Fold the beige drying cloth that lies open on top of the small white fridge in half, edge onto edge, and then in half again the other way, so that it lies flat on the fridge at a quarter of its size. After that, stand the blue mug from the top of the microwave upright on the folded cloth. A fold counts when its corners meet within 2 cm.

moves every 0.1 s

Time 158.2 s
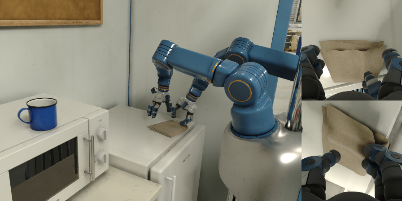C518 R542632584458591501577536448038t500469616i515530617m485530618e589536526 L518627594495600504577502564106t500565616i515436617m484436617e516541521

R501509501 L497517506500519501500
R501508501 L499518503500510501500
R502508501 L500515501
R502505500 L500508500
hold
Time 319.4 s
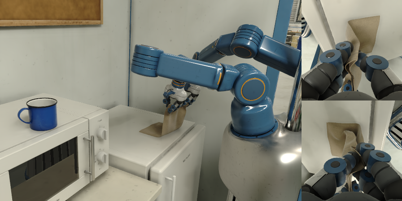C518 R545603575473596509577527442000t500501613i516516622m478507619e586522503 L527603549484596522420474555000t500509616i518494619m484490620e497538472

R492480507500498501500 L493481506501498501500
R491482507500498501500 L492482506501498501500
R491483506501498501500 L492483505
R492485505 L493485504501498501500
R493488505500499500500 L494488503
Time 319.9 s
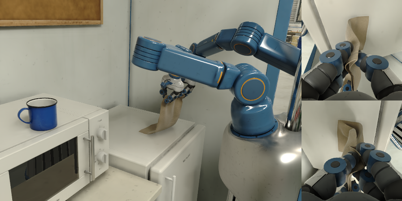C518 R540593578472595509578529445000t500501613i516516622m478507619e588520506 L522594552481596523419472551000t500509616i518494619m485490620e498532472

R496493503 L497493502500499500500
hold
R500499500
hold
hold
hold
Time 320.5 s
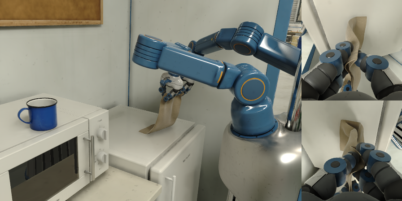C518 R539591579472595509578528445000t500501613i516516622m478507619e588520507 L522592553481596522418472551000t500509616i518494619m484490620e498531472

hold
L500499500
hold
hold
hold
R501501499 L501501499
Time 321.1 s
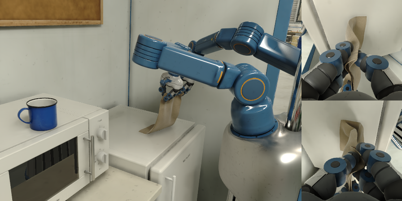C518 R539592579472595509578528445000t500501613i516516622m478507619e588520507 L522592553481596522418472551000t500509616i518494619m485490620e498531472

R506505496501498501500 L505505496
R512510494502496501500 L510510494
R515512492502496500500e499498490 L512513492500500499500e498509502
R515514491502496500500 L513514492499500499500e498510503
R515515491503496500500 L512515492499500499500e498509503
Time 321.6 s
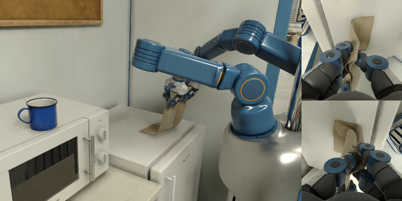C518 R545597576470595510581531451000t500501613i516516622m478507619e588518503 L527597550482596522418473551000t500509616i518494619m484490620e498534472

R516516491503495501500 L513516491
R516517490503495502500 L514517491499500499500
R516518490503495502500 L515518491499500498500
R516519490503495501500 L515519490
R516519490503496501500 L514519490499500499500e498515504
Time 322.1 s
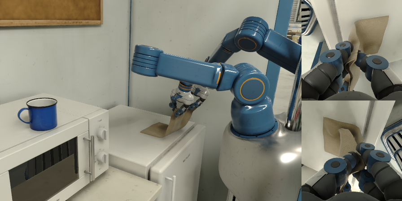C518 R555608570466593513585536461000t500501613i516516622m478507619e589515500 L535608545484597521418476551000t500509616i518494619m484490620e497539475

R515518490503496502500 L513519491
R513518491504497503500e499501498 L512518492
R512517492504498503500e498504498 L511517493
R512516492503498502500e498504499 L510516493500501499500
R511516492502498502500e497507500 L510516493
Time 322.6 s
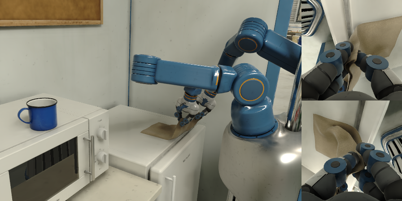C518 R561617566461591517585542468000t500501613i516516622m478507619e588516499 L541617542485597520418477552000t500509616i518494619m484490620e496547477

R511516493503499503500 L510515493
R510515494503499503500 L509515494
R508511495502499502500 L507512495
R505506497501499501500 L504507497
R502502499
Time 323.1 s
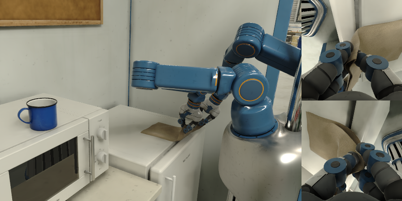C518 R566624563457588519583547471000t500501613i516516622m478507619e586521498 L545624539486597520418477552000t500509616i518494619m484490620e496553480

hold
hold
R493499504497500497500 L494499503499499500500
R485498509494500493500 L487498508
R482497512493499491500 L484497510500500499500
R482496513494499491500 L484495510500500499500
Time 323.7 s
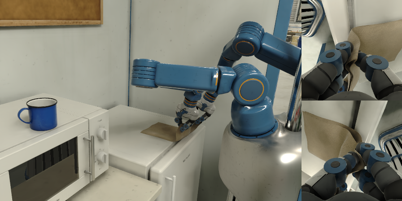C518 R560623567465593513587537469000t500501613i516516622m478507619e587520504 L541624542486597519417478552000t500509616i518494619m484490620e496551478

R482493512495500493500e499505505 L484493510499499499500e499495494
R483491511496501495500e496512505 L484491510
R484490511496501496500 L484490510
R484490511496501496500 L484489510500500499500
R483489511497501497500 L485490510
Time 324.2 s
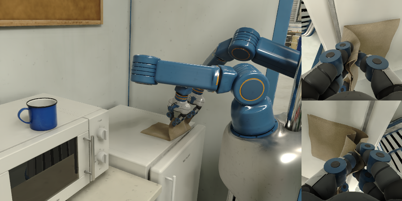C518 R550618573475597506590525466000t500501613i516516622m478507619e586526507 L532619547487598518417480551000t500509616i518494619m484490620e496547476

R483492511498501497500 L484492509
R482495511 L483495509
R483498511 L483498510
R484501510500500501500 L484502510
R485505509501500502500 L486505508500500501500e499507500
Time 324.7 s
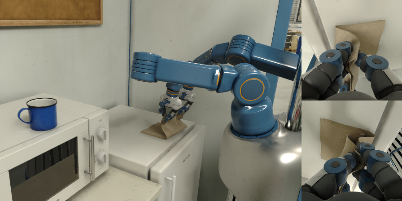C518 R541617578478597504591522464000t500501613i516516622m478507619e585533513 L522617553488598518416480551000t500509615i518494619m484490620e496545475

R488508508501500502500 L489508506501499502500
R490510506502500503500 L490510505502499502500
R491510506502500503500 L491510506502500502500
R491510505502500503500 L491511505501500503500
R491510505502501503500 L491511505501500503500
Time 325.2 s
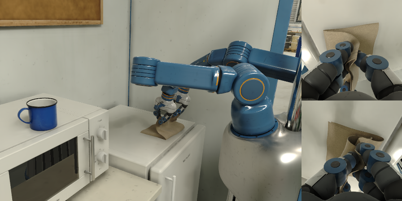C518 R535621582474596507590526465000t500501613i516516622m478507619e585539517 L517622556485597520417476550000t500509616i518494619m484490620e496549477

R492509505502501503500 L492509505502500502500
R495505503 L496505502
hold
hold
hold
hold
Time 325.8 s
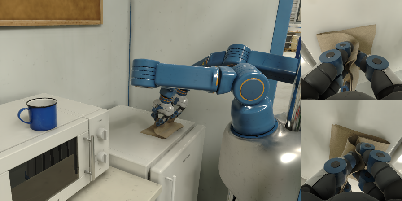C518 R532624583471595509589530465000t500501613i516516622m478507619e585541518 L515625557482596521417474550000t500509616i518494619m484490620e496551477

R500506499502501505500 L500506499502499503500
R501513499505502509500 L501512498505499507500
R503514498506503510500 L502513498505499508500
R504513497506503509500 L503511497505499507500
R506510496504503508500 L506510496504500505500
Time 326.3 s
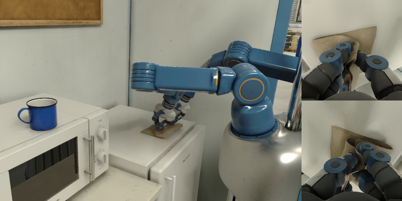C518 R533630582458589517582545465000t500501613i516516622m478507619e585538517 L515630556472592527420462546000t500509616i518494619m484490620e496554477

R509507494503503506500 L508508494502500504500
R510505494502503505500 L509504494502500502500
R510504494501502504500 L509503494501500501500
R509502494501501502500 L509502494e500509498
R509502494501500501500 L509502494e501508500
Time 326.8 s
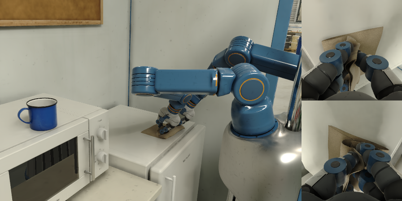C518 R538633580452585522576553463000t500501613i515516622m478507619e586533516 L520633554468590530422457545000t500509616i518494619m484491620e496559477

R509502494501500501500 L508502494e501504501
R508501495501500501500 L508502495e500501501
R505501497501500501500 L505501497
R502501499
hold
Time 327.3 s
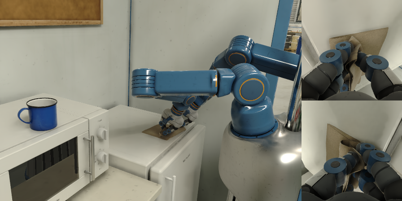C518 R541634578450583523575555464000t500501613i515516622m478507619e585533514 L523634552468590530422457545000t500509616i518494619m484490620e496559478

hold
hold
R495500503499500499500 L496500502
R490499507498500498500 L492499504499500499500
R488499508498500497500 L490499506499500498500
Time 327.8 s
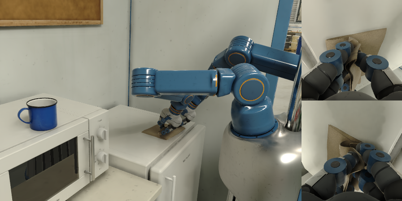C518 R538634579452585522576553463000t500501613i515516622m478507619e586533516 L521634553469591529421459546000t500509616i518494619m484490620e496559478

R488498508498499496500 L490498506499500497500
R491491504496497494500 L492492504497500496500
R496484502495495490500 L496486502496501494500
R502480499494494488500 L501482499495501493500
R507479496494495488500 L505480496495501493500
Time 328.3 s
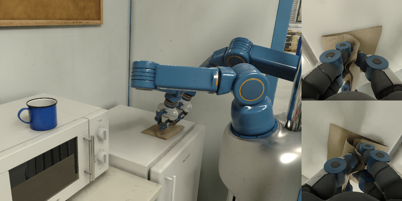C518 R536628581464592513585538465000t500501613i516516622m478507619e586535517 L519629554478595524418469549000t500509615i518494619m484490620e496552477

R512480493495496489500 L510480494496501494500e500488497
R515482491495496490500 L514482491496500494500e500490497
R517484489494496491500 L516484490496500494500e500491497
R518487489494497492500 L517487490496501495500e500493498
R518492489497497494500 L517492489497501496500
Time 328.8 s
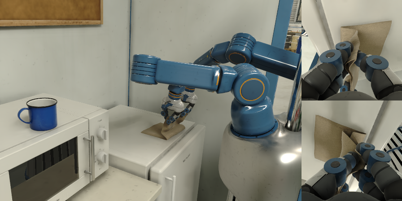C518 R545618576482598501593517469000t500501613i516516622m478507619e586530514 L527619550490598517416482552000t500509615i518494619m484490620e496547475

R517496488499497497500 L517496489
R517501488500497499500 L517501488
R517504489500497500500 L516504489
R515505491500498500500 L514505491
R512505492500498500500 L512504492
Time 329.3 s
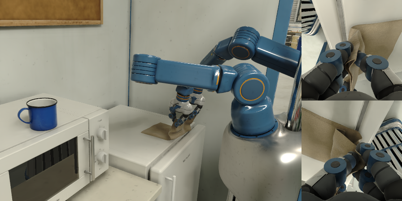C518 R553619571484599500595516473000t500501613i516516622m478507619e587524510 L535620545491598516416483552000t500509615i518494619m484490620e496547476

R507503495 L507502495
L503501498
hold
hold
hold
R495499503 L494498504
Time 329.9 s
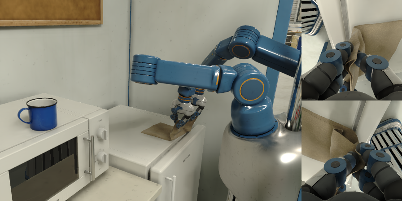C518 R555620570483599500595516474000t500501613i516516622m478507619e587524510 L537621544491598516416483552000t500509615i518494619m484490620e496547476

R488498507 L487497508e499500496
R485498509 L484497509e500500497
R485498509 L484497509e500499498
R485499509 L484497509
R485500509 L484499509
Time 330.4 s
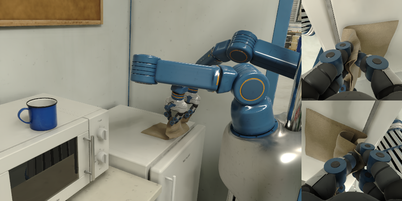C518 R547620574484599500595516474000t500501613i516516622m478507619e586529513 L529619548491598516416484552000t500509615i518494619m484490620e496546475

R486502509500501500500 L485501509
R486503508 L485503509
R487505508500502501500 L487505508
R488507507 L488506506501500501500
R490508506501501501500 L490507505
